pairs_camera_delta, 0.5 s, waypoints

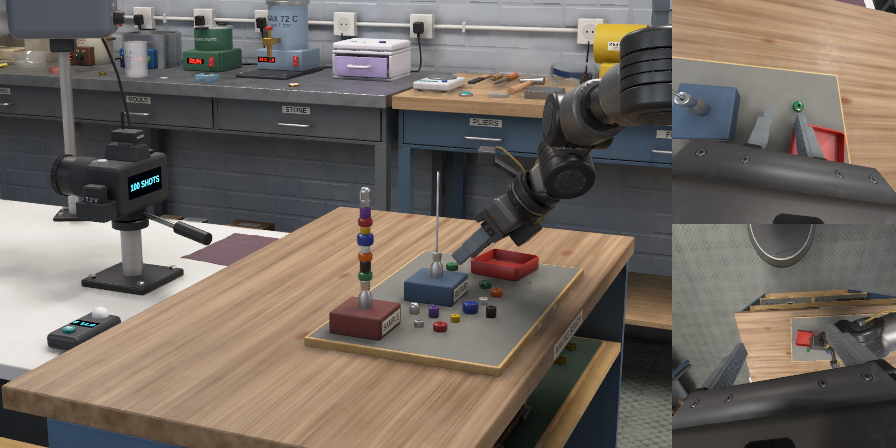R 464 -292 1605, 1 97 26, -25 25 -93, 110. L 196 41 1659, -58 59 56, 56 -21 80, 31. Camera 517, -1 -97 -25

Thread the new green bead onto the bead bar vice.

R: position x=+0 y=+0 z=+0 | L: position x=-18 y=-7 z=+41 rotation rx=+0.0 ry=-0.1 rz=+0.1
